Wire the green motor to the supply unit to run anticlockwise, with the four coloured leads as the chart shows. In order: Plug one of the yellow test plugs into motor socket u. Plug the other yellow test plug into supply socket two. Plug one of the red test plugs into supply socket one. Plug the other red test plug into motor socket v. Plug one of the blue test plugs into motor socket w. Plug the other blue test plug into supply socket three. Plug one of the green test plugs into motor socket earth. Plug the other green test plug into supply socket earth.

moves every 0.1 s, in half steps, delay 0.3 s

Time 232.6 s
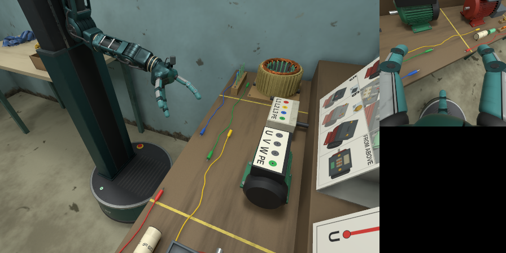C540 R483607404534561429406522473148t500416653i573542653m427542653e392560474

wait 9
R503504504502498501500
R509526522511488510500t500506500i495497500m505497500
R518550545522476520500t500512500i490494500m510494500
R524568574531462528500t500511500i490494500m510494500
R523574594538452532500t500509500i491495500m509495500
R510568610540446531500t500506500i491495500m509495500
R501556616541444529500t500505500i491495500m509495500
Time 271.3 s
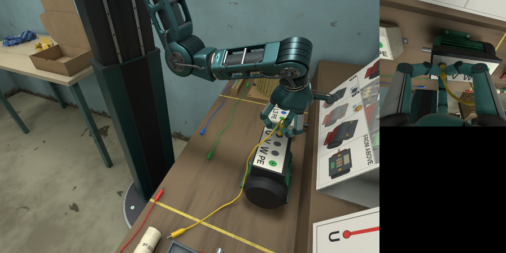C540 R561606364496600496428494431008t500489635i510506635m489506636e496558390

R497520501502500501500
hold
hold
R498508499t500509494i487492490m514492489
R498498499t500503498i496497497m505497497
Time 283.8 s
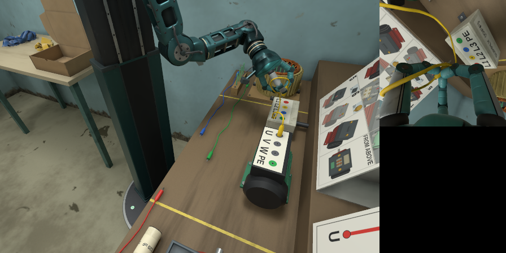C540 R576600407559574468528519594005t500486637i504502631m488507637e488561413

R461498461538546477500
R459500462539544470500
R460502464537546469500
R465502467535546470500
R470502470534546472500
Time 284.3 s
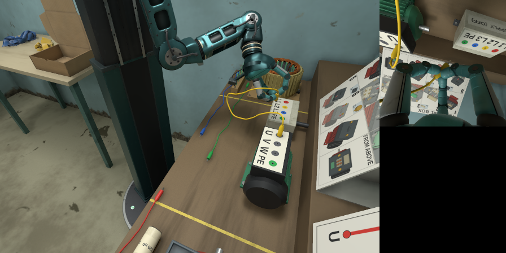C540 R565599396557576468565481573005t500486637i504502631m488507637e483562409

R469504472534548472500
R471504472533550474500
R470506474534550477500
R472504475533552478500
R474504476534554481500
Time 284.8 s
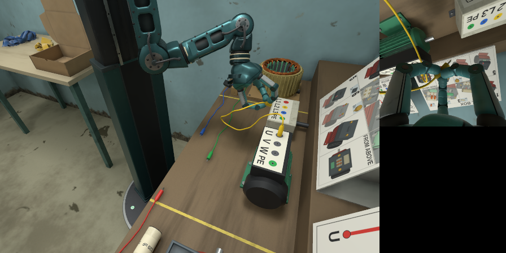C540 R557599388562570466578445530005t500486637i504502631m488507637e471563405

R477504475532554485500
R477506475531554486500
R475506474530556488500
R475506474529558492500
R473508473527558495500
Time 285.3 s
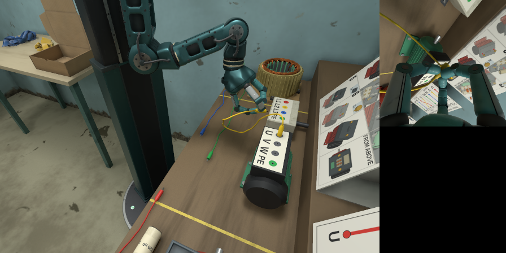C540 R550601381556571458568431475005t500486637i504502631m488507637e465563405

R473508473526560497500
R472508471525560499500
R472508471524560501500t500508495i498499500m509495493
R471510468522562500500t500507496i499500502m508496495
R471512468519562498500
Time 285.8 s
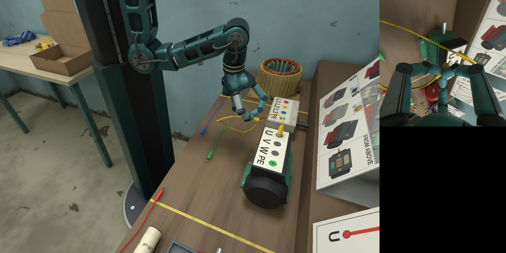C540 R542603374537580452538440430005t500486637i504502631m488507637e466563406

R470512470513562491500i499500501
R469514472507562486500m508495494
R469514472504564482500
R469514472503564484500
R470514470502562483500
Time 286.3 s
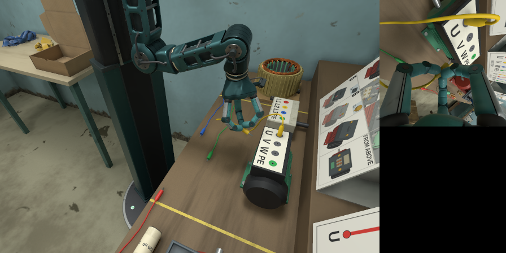C540 R534606366513587453491453412005t500486638i504502632m488507638e468563406

R470518470501562485500
R469520469499564484500
R469520469496564485500
R467522468496564485500
R466524465495562487500t500508494i498499499m509495492
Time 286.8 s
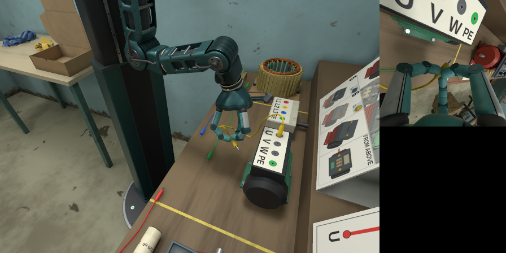C540 R526610358498588452438461432005t500486638i504502632m488507638e463562411

R464528464494560486500i497498499m510494492
R468530466493556488500
R478522476495536493500i497498499
R490510488496516498500
R497502496498504499500i499499500m509495493
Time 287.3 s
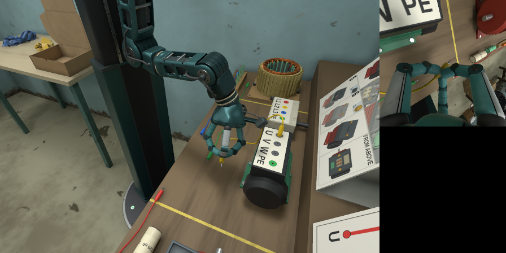C540 R517617349482587455407470478005t500486638i504502632m488507638e460562414

Rt500507495i500500501m508495494
hold
hold
hold
R487526487498508499500
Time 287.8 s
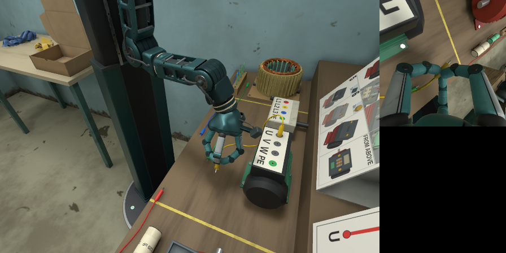C540 R515619347479587455405472490005t500486638i504502632m488507638e460562415

R471556472497516496500
R460580460497524496500
R457588456496530496500i499500501m509495493
R464580460496524496500t500508494i498499500m510494492
R472562466497514496500i497499499m511494491
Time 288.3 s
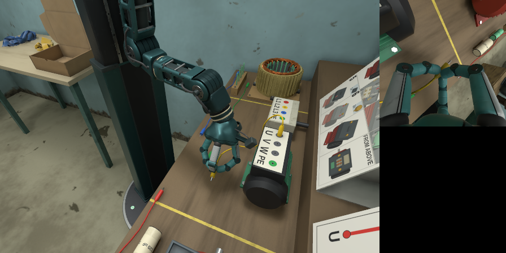C540 R511626343477587456404473497005t500486638i504502632m488507638e461562415

R480544472
R484534479
R487526485i499500501m509494493
R492520489t500506495i500501501m508495493
R495514491
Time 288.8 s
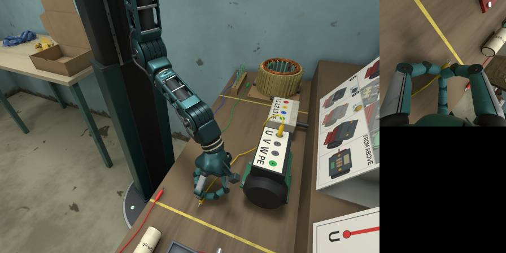C540 R503643334472587458404475512005t500486638i503502631m488507638e467563411

R498508495t500505496m506496495
R499504497t500502499m502499499
Rt500499500i500500501m499500500
Rt500498500i501501500m499501500
Rt500498500i502501500m498501500
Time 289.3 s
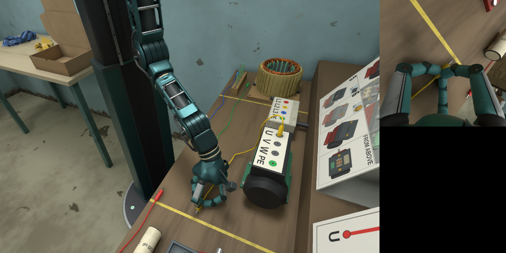C540 R501647332473587458404475512005t500486638i504502631m488507638e469563408

Rt500497500i503502500m498501500
Rt500495500i508504502m495503500
Rt500492499i512507503m493504499
Rt500494499i512507504m495503499
Rt500497499m497502499
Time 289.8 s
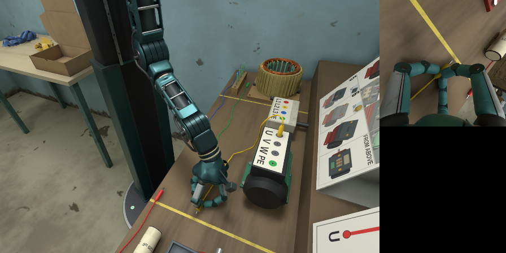C540 R501647332473587458404475512011t500483638i506503632m485509638e469563408

hold
Ri502501501
hold
Ri501501501m501500500
hold
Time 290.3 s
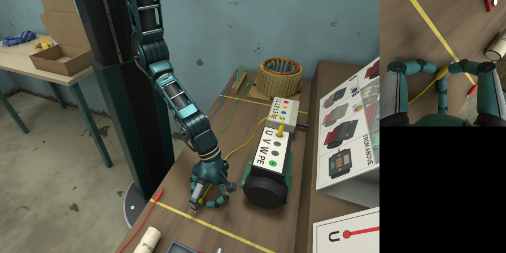C540 R501647332473587458404475512029t500477637i518511636m480512637e469563408

hold
R500498500
R502486505
R505470509
R505450507
R503434504
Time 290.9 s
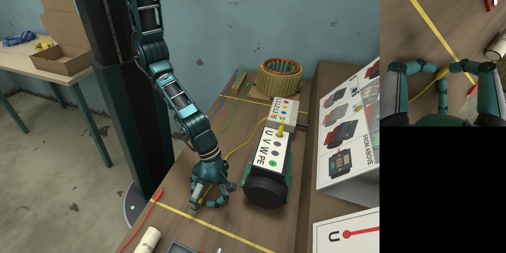C540 R501647332473587458404475512029t500477637i519511637m480511637e469563408

R503408504499498502500
R503394504502490505500
R503410504508470515500
R503442504514450525500
R503466504518438531500
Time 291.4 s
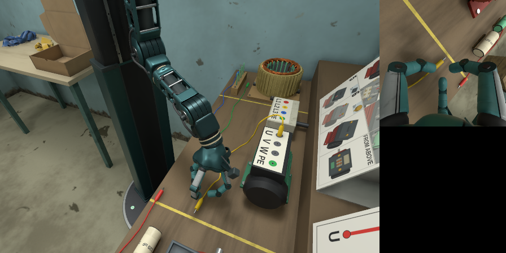C540 R502633333473586458404475511029t500477637i519511637m480511637e466562413

R505478503522436533500
R504486502522436533500
R504490502522436533500
R503492504522436533500
R503492504520436532500
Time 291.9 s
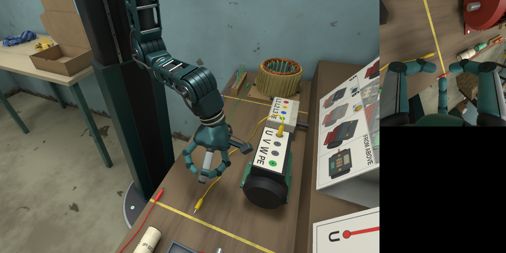C540 R503617335473586456415457468029t500477637i519511637m480511637e468563410

R503494504515436532500
R503496504512436530500
R502496505503434526500
R500498504496432522500
R497498505493432523500
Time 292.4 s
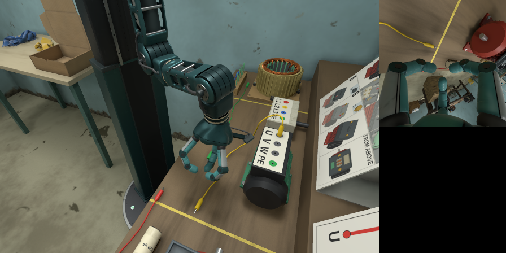C540 R503615336474585455462448423029t500477637i519511637m480511637e474563402

R500498504494432526500
R501500503495432529500
R501502503498434532500
R501502503500436536500
R501502503503438539500
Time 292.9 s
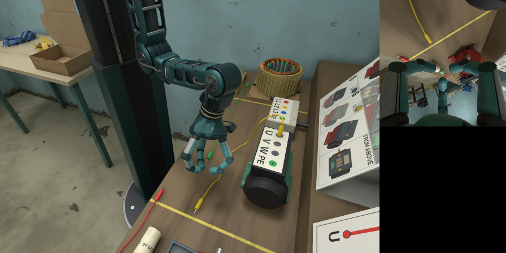C540 R504614336487580441524445420029t500477637i519511637m480511637e471563405

R501502503507440541500
R502502501508440542500
R504504502509442545500
R504504502512446548500
R504504502516448550500
